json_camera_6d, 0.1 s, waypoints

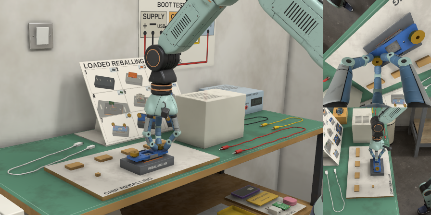R -4 106 1264, -2 98 22, -92 -10 37, 21, tips 0 -18 146, 17 8 146, -15 11 146. Camera 445, 2 -98 -22
{"arm": {"position": [-0.004, 0.106, 1.264], "rotation": [-0.386, 0.192, -0.902, -0.922, -0.103, 0.373], "gripper": 0.021, "thumb": [0.000, -0.018, 0.146], "index": [0.017, 0.008, 0.146], "middle": [-0.015, 0.011, 0.146]}}

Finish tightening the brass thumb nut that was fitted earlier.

{"arm": {"position": [-0.004, 0.106, 1.264], "rotation": [-0.711, 0.137, -0.689, -0.703, -0.169, 0.691], "gripper": 0.006, "thumb": [0.000, -0.014, 0.144], "index": [0.009, 0.006, 0.143], "middle": [-0.009, 0.004, 0.143]}}
